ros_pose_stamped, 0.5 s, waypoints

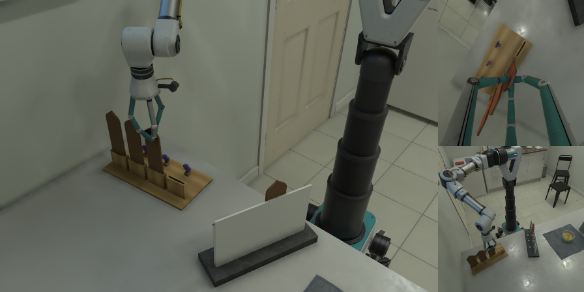R 517 -475 962, 0 0 -100, 100 2 0, 1, tips 0 -10 199, 4 3 199, -4 3 199. Base. Camera 1206 256 1682, -65 -46 -61, -57 82 -1
pose: {position: {x: 0.5171, y: -0.4751, z: 0.9618}, orientation: {x: -0.701, y: -0.713, z: 0.002, w: 0.001}}
gripper: {position: 0.0006}
thumb: {thumb_x: 0.0000, thumb_y: -0.0101, thumb_z: 0.1989}
index: {index_x: 0.0042, index_y: 0.0030, index_z: 0.1986}
middle: {middle_x: -0.0041, middle_y: 0.0029, middle_z: 0.1991}
base: {forward: 0.0000, left: 0.0000, turn_left: 0.000}

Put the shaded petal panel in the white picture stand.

pose: {position: {x: 0.5171, y: -0.4751, z: 1.0318}, orientation: {x: -0.701, y: -0.713, z: 0.002, w: 0.001}}
gripper: {position: 0.0082}
thumb: {thumb_x: 0.0000, thumb_y: 0.0034, thumb_z: 0.1942}
index: {index_x: -0.0117, index_y: -0.0066, index_z: 0.1912}
middle: {middle_x: 0.0127, middle_y: -0.0078, middle_z: 0.1906}
base: {forward: 0.0000, left: 0.0004, turn_left: 0.000}
